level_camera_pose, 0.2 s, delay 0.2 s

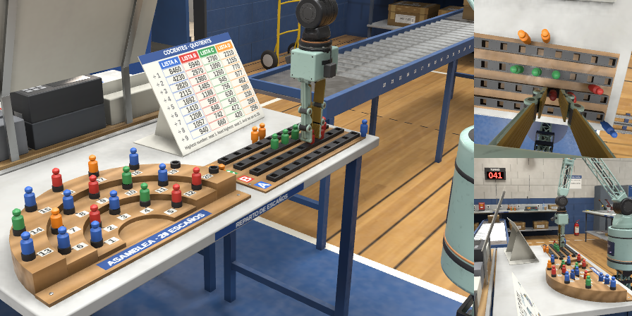R 213 595 1614, 0 100 0, 64 0 77, 34. Base. Camera 1487, 0 39 92, 100 0 0
R553649653500600500564500577034 B500500500

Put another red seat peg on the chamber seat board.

R553649653500600500564500577015
